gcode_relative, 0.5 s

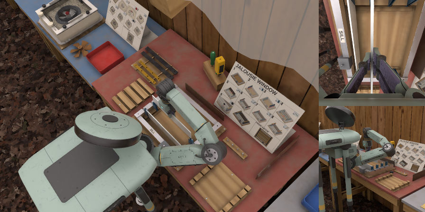R 475 85 151, 0 0 -100, 100 0 0, 4. Base. Camera 57 -599 1520, 25 47 -85, 77 -63 -12

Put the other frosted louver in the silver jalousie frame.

G91 G1 X0.0 Y0.1 Z-12.1 A-0.1 B0.0 C0.5 S0.0
